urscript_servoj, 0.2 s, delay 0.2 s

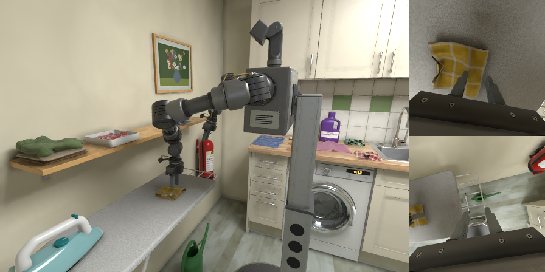R joints 99 25 -118 121 -64 -25 1, 499 -174 1101, 34 4 -94, 3 -100 -4, 36. L joints 76 17 -118 83 -56 -13 -21, 516 166 918, 7 1 -100, 5 -100 0, 39. Torso joints 948. Base. Camera -136 1072 1451, 44 -87 -23, -89 -45 -1
servoj([1.7244, 0.4433, -2.0516, 2.1078, -1.1105, -0.4318, 0.0127]) # right
rq_move(172) # right
servoj([1.3317, 0.3001, -2.0520, 1.4524, -0.9763, -0.2319, -0.3693]) # left
rq_move(164) # left
set_torso([0.948])
set_base([0.000, 0.000, 0.0000])

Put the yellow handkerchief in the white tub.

servoj([1.3066, 0.2930, -2.0596, 1.4158, -0.9517, -0.2344, -0.3953]) # left
